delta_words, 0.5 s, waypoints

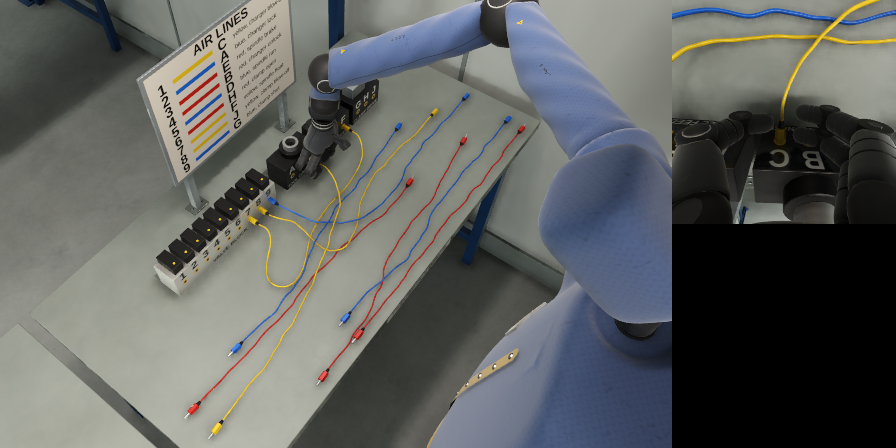R -49 1342 1098, -7 100 4, -59 -1 -81, 24, tips 0 -24 159, 15 22 160, -15 22 160. Base. Camera 2230, 0 83 56, 100 0 0

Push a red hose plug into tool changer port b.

R right 72 up 53 near 35 tipnear 1 cw 21 tipright 1t500500500i500501500m500500500 B500500500
